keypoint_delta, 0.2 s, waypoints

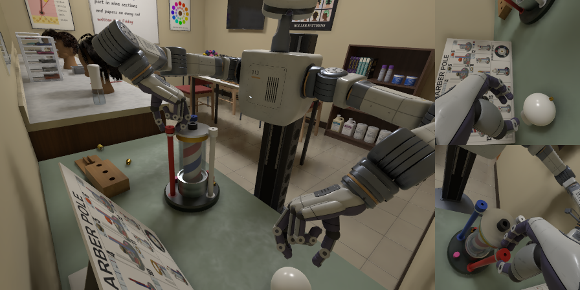R -115 220 558, 0 100 0, 98 0 18, 25, tips 15 27 124, 24 67 125, 6 66 125, -10 40 66, -22 39 59. L 166 336 272, -14 92 -36, 93 -1 -37, 33, tips 15 -23 124, 23 -71 125, 6 -71 125, -10 -40 66, -21 -39 59. Base. Camera 470, 2 44 90, 100 -5 0

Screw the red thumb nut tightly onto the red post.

R499500500505501506495501495t500500500i500495500m500495500r500500500l500500500 L500500501504500498495500501t500500500m500500500r500500500l500500499 B500500500
